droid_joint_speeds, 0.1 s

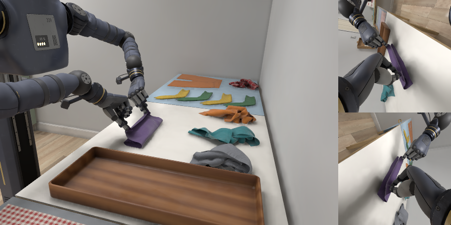R joints 52 43 -84 126 28 -46 -12, 429 -22 59, 58 4 -82, -5 100 1, 0, tips 15 38 125, 17 51 125, 6 45 63, -10 43 56, -22 42 51. L joints 45 68 -77 128 49 -28 -37, 429 155 59, 58 -4 -81, 5 100 -1, 0, tips 15 -39 124, 16 -52 126, 6 -45 63, -10 -43 56, -22 -42 51. Torso joints 658. Base. Camera 781 -744 401, -25 91 -34, 96 28 4

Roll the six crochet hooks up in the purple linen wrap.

[-0.19, -0.03, -0.03, 0.01, -0.33, -0.04, 0.05, 1.00, 0.000, 0.000, 0.000, 0.000, 0.000, 0.000, 0.000, 0.000, 0.000, 0.000, 0.000, 0.000, 0.000, 0.000, 0.000, -0.30, -0.02, 0.07, -0.02, -0.50, 0.15, 0.19, 1.00, 0.000, 0.000, 0.000, 0.000, 0.000, 0.000, 0.000, 0.000, 0.000, 0.000, 0.000, 0.000, 0.000, 0.000, 0.000, 0.000, 0.000, 0.000, 0.00]
